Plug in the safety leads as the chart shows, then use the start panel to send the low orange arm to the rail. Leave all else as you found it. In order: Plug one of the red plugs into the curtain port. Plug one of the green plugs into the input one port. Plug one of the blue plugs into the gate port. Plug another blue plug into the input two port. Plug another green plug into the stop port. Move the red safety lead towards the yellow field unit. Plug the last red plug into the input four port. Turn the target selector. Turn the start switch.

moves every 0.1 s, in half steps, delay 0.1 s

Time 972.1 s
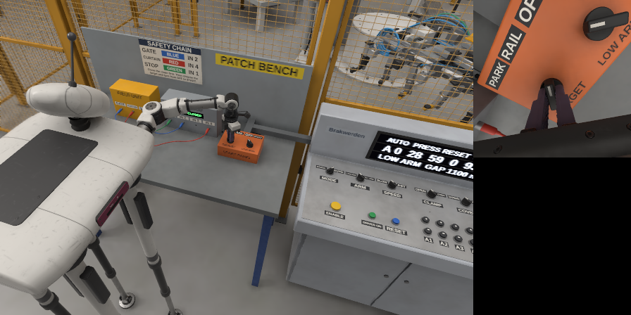C544 R503750544501600500548500412012e414704532

R500500500500500500500
hold
hold
hold
R500500500500500500522
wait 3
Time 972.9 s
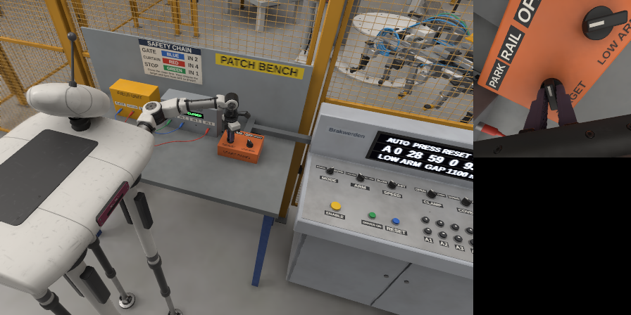C544 R503750544501600500548500412029e414704532

hold
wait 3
R503480499
R506460499500496500500
R511450498500486500500
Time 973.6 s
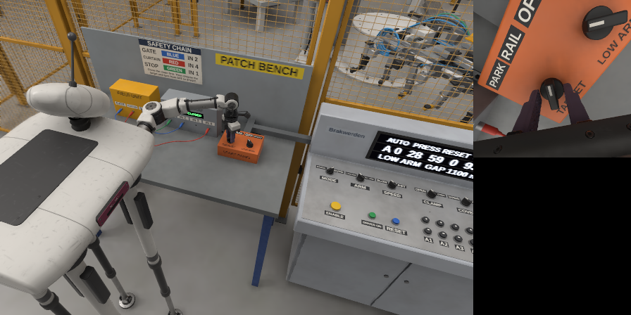C544 R503748544501600500548500412034e415702532

R516456494500472500500
R527470492502452501500e532478488
R538488490502432501500e539482486
R548498487500418500500e550488484
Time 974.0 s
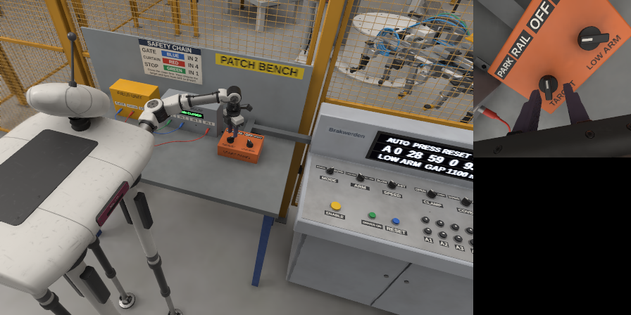C544 R508740543500600500568500427034e421698529

R551502486500408500500e554492481
R553502486500404500500e556492478
R553500486502404501500e554492474
R551500486503408499500e553494476
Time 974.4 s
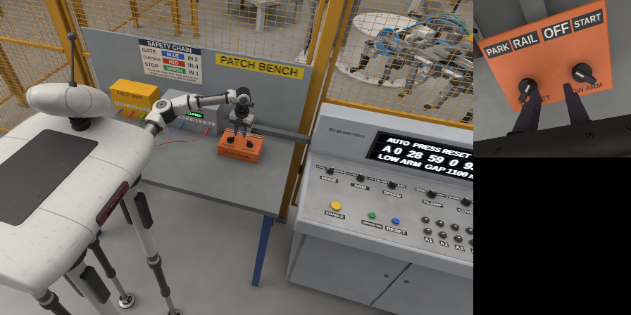C544 R518740540500600500598500483034e432696525

R546502486503414499500e547498477
R540506488501428498500e538498480
R531514490500444500500
R521526495500464500500
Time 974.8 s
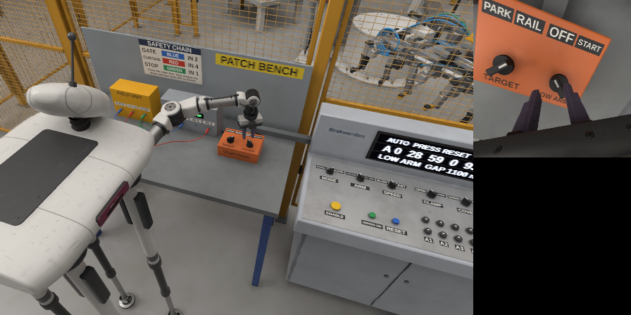C544 R527741537499600500593500538034e440696521

R509540497500482500500
R503544499
R500538500
R500522500
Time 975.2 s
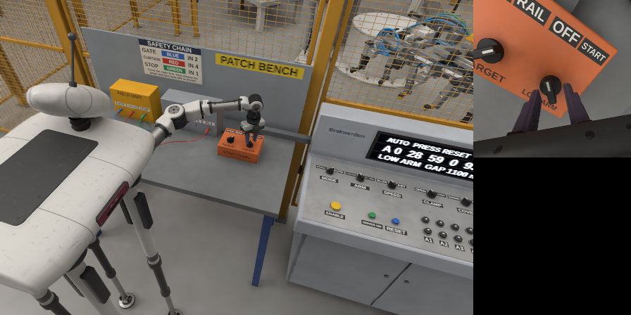C544 R529748537499600500587501549034e441701521

hold
hold
R500500500500500500466
hold
hold
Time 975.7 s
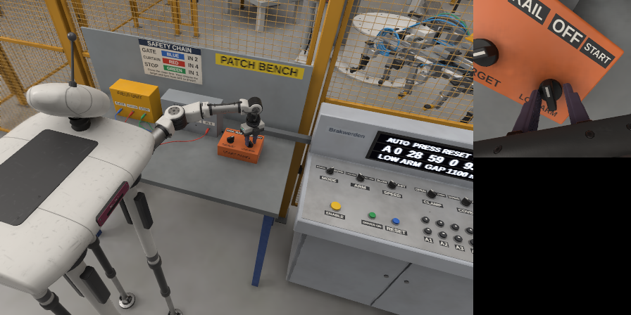C544 R529750537499600500587501549030e441701521

hold
hold
hold
R503500502500502500500
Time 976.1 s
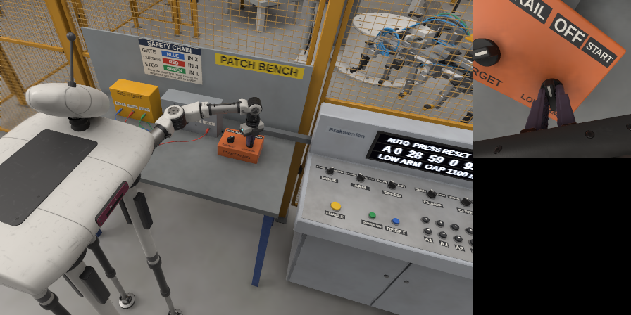C544 R528750537499600500588501548012e440701522

R502500501499516497500
R500500500499536497500
R500500500498558499500e499498502
R500500500499572502500
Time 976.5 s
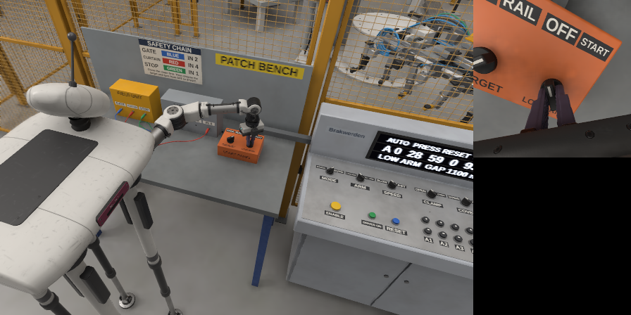C544 R528750537501600501596499527012e439701522

R502500501499582502500
R502500501499588502500
R502500501499592502500e501504498
R502498501499590502500
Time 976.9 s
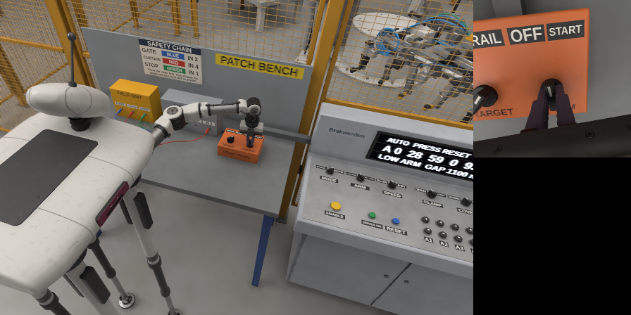C544 R528750537501600501595499469012e439702522

R502498501499586502500
R502498501499582502500e507500497
R502498501499568502500
R502498501499554502500
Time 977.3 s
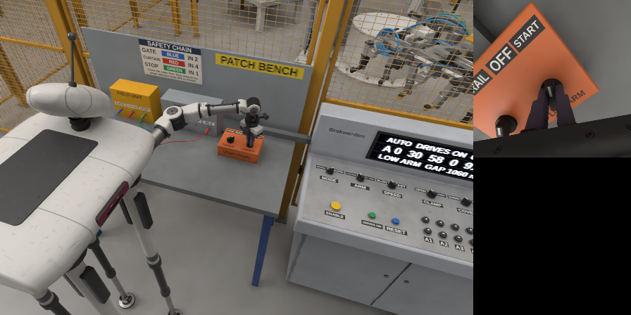C544 R528750537501600500564499423012e439703523

R502498501499536502500
R502498501501524503500
R502498501501512503500
hold
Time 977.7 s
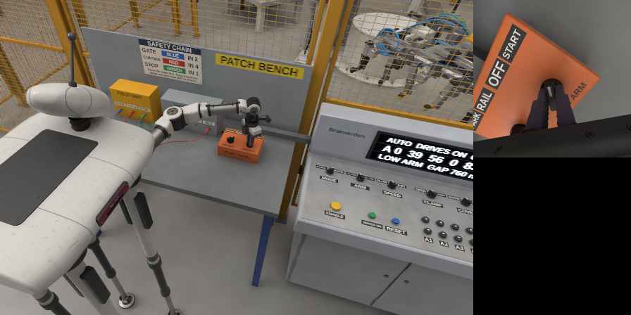C544 R528750537501600500549500413012e439704523

hold
hold
hold
hold
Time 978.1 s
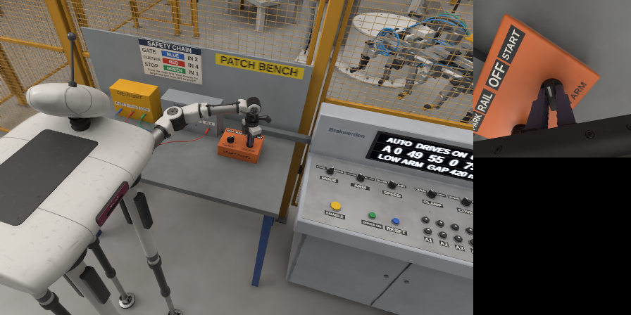C544 R528750537501600500549500413012e439704523

hold
R500500500500500500500
hold
hold
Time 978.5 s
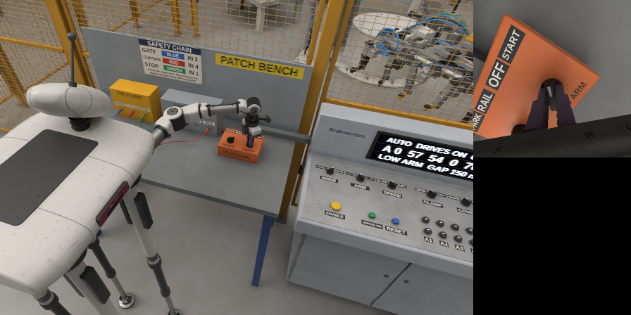C544 R528750537501600500549499413012e439704523

hold
R500500500
hold
hold
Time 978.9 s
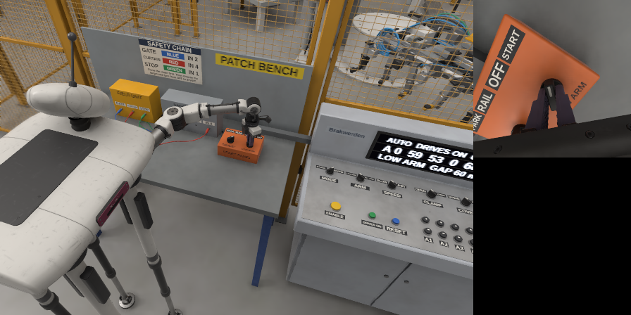C544 R528750537501600500548499413012e439704523

hold
R500500500500500500540
R500500500500500500540
R500500500500500500540
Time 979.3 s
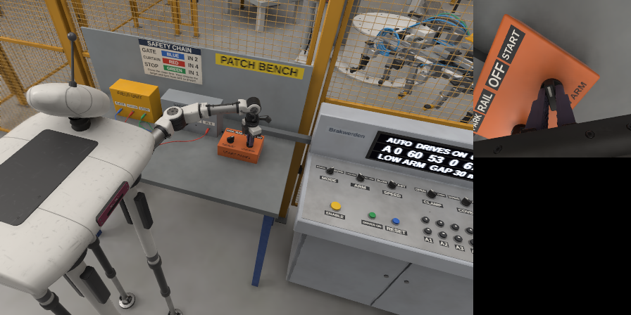C544 R528750537501600500548499413012e439704523

R500500500500500500540
R500500500500500500540
R500500500500500500528
hold
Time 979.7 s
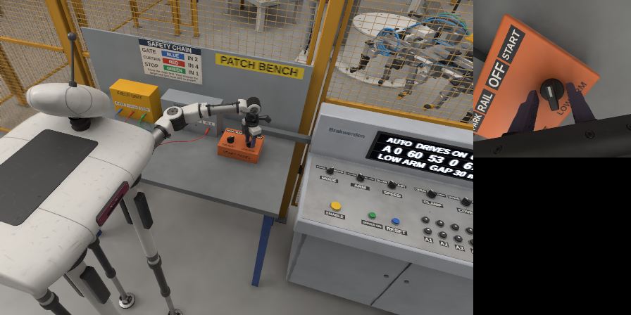C544 R528750537501600500549499413052e439704523

hold
R500496500
R500482500
R501462498
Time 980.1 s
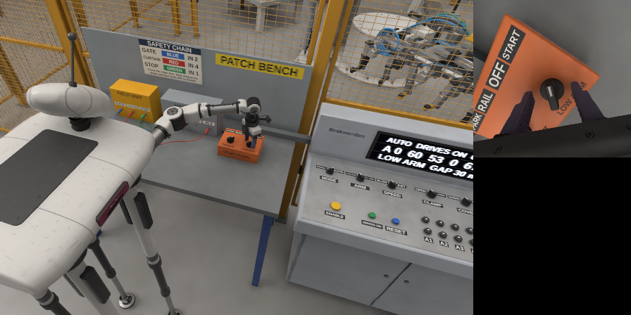C544 R528749537501600500548499413056e439703523

R501440496502500501500
R497430486
R489438459e489464498
R480452433e477470506
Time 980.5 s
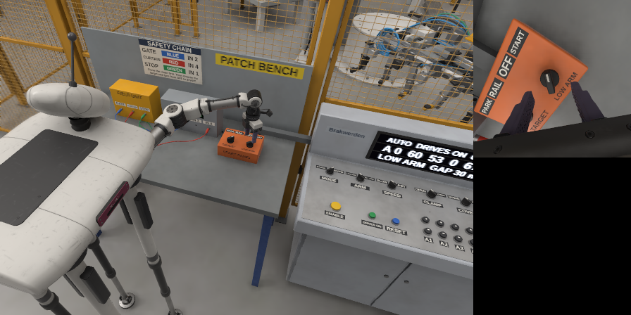C544 R528736533500600500548500412056e440697521

R474468411e472478510
R472478406e474486509
R474486414e481490506
R479488428e488492504
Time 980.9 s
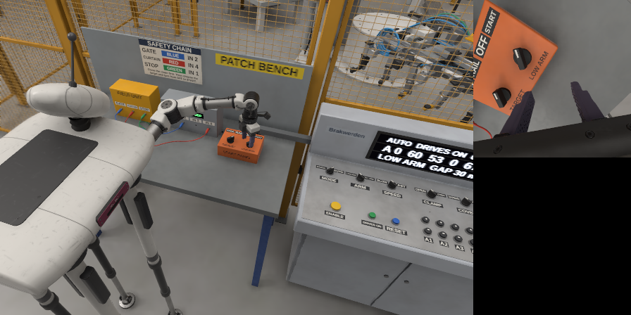C544 R522731515500600501548501412056e434693523

R485492451
R492494470
hold
hold
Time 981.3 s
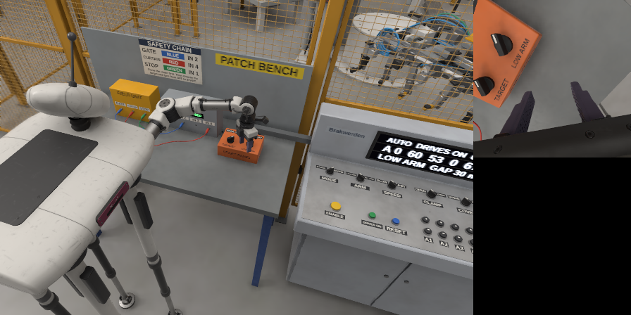C544 R520730508500600501548500413056e433692523

hold
hold
hold
hold
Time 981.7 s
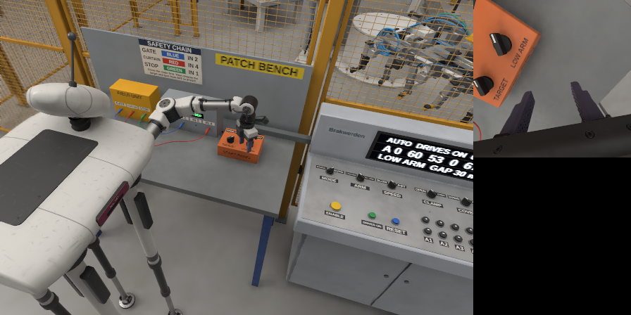C544 R520730508500600500548500412056e434692523

hold
hold
hold
hold
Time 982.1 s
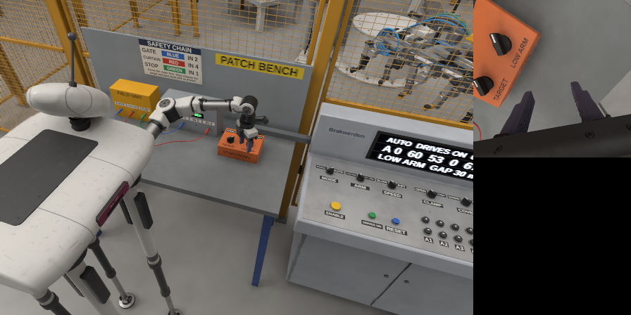C544 R520730508500600500548500412056e434693523

done
